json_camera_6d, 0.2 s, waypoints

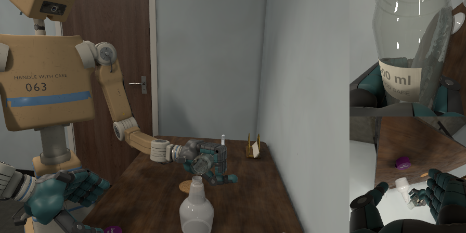R -224 261 709, 67 48 57, -29 -53 79, 109, tips 0 -69 180, 43 66 184, 14 66 184, -14 66 184, -43 66 184. L 191 154 864, 93 10 -36, -10 99 3, 0, tips 0 54 182, 43 32 138, 14 32 138, -14 32 138, -43 32 138. Camera 547, -1 -97 -25
{"right": {"position": [-0.224, 0.261, 0.709], "rotation": [-0.688, 0.694, 0.213, -0.291, -0.533, 0.794], "gripper": 0.109, "thumb": [0.000, -0.069, 0.180], "index": [0.043, 0.066, 0.184], "middle": [0.014, 0.066, 0.184], "ring": [-0.014, 0.066, 0.184], "little": [-0.043, 0.066, 0.184]}, "left": {"position": [0.191, 0.154, 0.864], "rotation": [-0.366, -0.011, -0.931, -0.097, 0.995, 0.026], "gripper": 0.000, "thumb": [0.000, 0.054, 0.182], "index": [0.043, 0.032, 0.138], "middle": [0.014, 0.032, 0.138], "ring": [-0.014, 0.032, 0.138], "little": [-0.043, 0.032, 0.138]}}

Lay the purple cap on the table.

{"right": {"position": [-0.224, 0.261, 0.709], "rotation": [-0.688, 0.694, 0.213, -0.291, -0.533, 0.794], "gripper": 0.110, "thumb": [0.000, -0.069, 0.180], "index": [0.043, 0.066, 0.184], "middle": [0.014, 0.065, 0.183], "ring": [-0.014, 0.065, 0.183], "little": [-0.043, 0.066, 0.184]}, "left": {"position": [0.192, 0.149, 0.864], "rotation": [-0.367, 0.029, -0.930, -0.089, 0.994, 0.066], "gripper": 0.000, "thumb": [0.000, 0.053, 0.182], "index": [0.043, 0.034, 0.136], "middle": [0.014, 0.034, 0.136], "ring": [-0.014, 0.034, 0.136], "little": [-0.043, 0.033, 0.137]}}
